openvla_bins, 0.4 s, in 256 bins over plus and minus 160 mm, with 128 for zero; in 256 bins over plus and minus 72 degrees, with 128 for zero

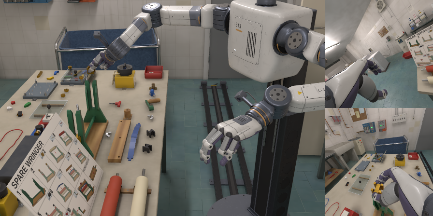R -319 -175 1676, -70 63 34, 4 -44 90, 22, tips 15 28 124, 24 65 125, 6 65 125, -10 43 56, -22 42 51. L 134 131 952, -41 90 15, 73 23 64, 52, tips 15 -13 124, 24 -80 125, 7 -81 125, -10 -40 66, -22 -39 59. Base. Camera 882, -2 -89 -45

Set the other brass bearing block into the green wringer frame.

125 152 138 128 128 128 21 128 128 128 128 128 128 128 128 128 128 128 128 128 128 128 128 128 128 128 128 128 140 128 128 128 128 128 128 128 128 128 128 128 128 128 128 128 128 128 128
